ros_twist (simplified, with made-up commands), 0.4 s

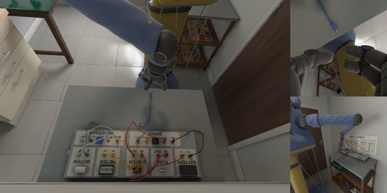R 524 -295 170, -36 14 -92, -69 -70 17, 20, tips 0 -22 159, 15 20 160, -15 20 160. Base. Camera 961 -482 793, -49 17 -86, 21 97 8

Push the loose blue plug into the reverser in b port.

twist: {linear: {x: -0.001, y: 0.000, z: -0.079}, angular: {x: 0.00, y: 0.00, z: 0.00}}
gripper: {position: 0.020}
thumb: {thumb_x: 0.000, thumb_y: 0.000, thumb_z: 0.000}
index: {index_x: 0.000, index_y: 0.000, index_z: 0.000}
middle: {middle_x: 0.000, middle_y: 0.000, middle_z: 0.000}
cmd_vel: {linear: {x: 0.000, y: 0.000}, angular: {z: 0.000}}
